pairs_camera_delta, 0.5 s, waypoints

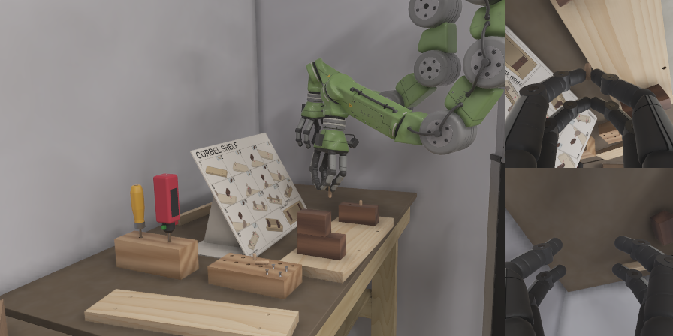R 212 -91 1707, -6 96 27, -70 15 -69, 58, tips 18 -37 147, 18 37 147, -18 37 147, -18 -37 146. L 194 48 1260, -13 99 7, 49 12 -86, 3, tips 18 8 147, 18 -11 146, -18 -3 145, -18 9 145. Base. Camera 420, -4 -98 -17

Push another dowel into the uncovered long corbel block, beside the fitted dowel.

R: position x=+0 y=+0 z=+0 grip=-1 thumb thumb_x=+0 thumb_y=+1 thumb_z=+0 index index_x=+0 index_y=+0 index_z=+0 middle middle_x=+0 middle_y=+1 middle_z=+0 ring ring_x=+0 ring_y=+1 ring_z=+0 | L: position x=+64 y=+7 z=+69 rotation rx=+0.6 ry=+13.7 rz=+3.3 grip=-3 thumb thumb_x=+0 thumb_y=-8 thumb_z=-3 index index_x=+0 index_y=+13 index_z=-6 middle middle_x=+0 middle_y=+8 middle_z=-4 ring ring_x=+0 ring_y=-8 ring_z=-4 | base forward=+0 left=+0 turn_left=+0.0
